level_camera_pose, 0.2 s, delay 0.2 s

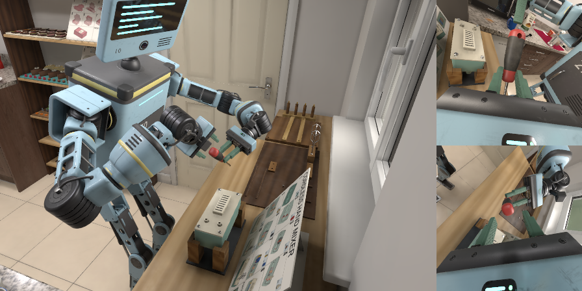R -22 471 804, 36 70 62, 62 -67 40, 55. L 25 557 888, -71 36 -61, -70 -24 67, 26. Base. Camera 760, 1 50 87, 100 -2 0
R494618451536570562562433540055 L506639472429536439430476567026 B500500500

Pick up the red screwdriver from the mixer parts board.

R495620453536570562563433539055 L506639472429535439430475567000
